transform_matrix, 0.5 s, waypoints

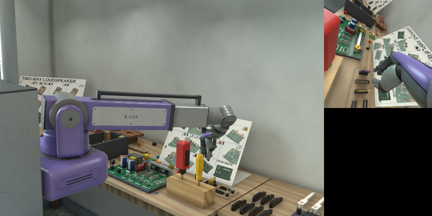R 638 -131 137, 1 0 -100, 42 91 0, 16, tips 14 32 122, 24 63 123, 6 63 123, -8 31 78, -19 32 70. Base. Camera -558 -982 646, 72 67 -21, 69 -73 3
matrix: -0.906 0.424 0.008 0.638 0.424 0.906 -0.002 -0.131 -0.008 0.002 -1.000 0.137; gripper: 0.016; thumb: 0.014 0.032 0.122; index: 0.024 0.063 0.123; middle: 0.006 0.063 0.123; ring: -0.008 0.031 0.078; little: -0.019 0.032 0.070
base: 0.000 0.000 0.000

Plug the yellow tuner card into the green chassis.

matrix: -1.000 -0.004 -0.002 0.653 -0.004 1.000 -0.002 -0.166 0.002 -0.002 -1.000 0.092; thumb: 0.014 0.031 0.122; little: -0.018 0.032 0.071
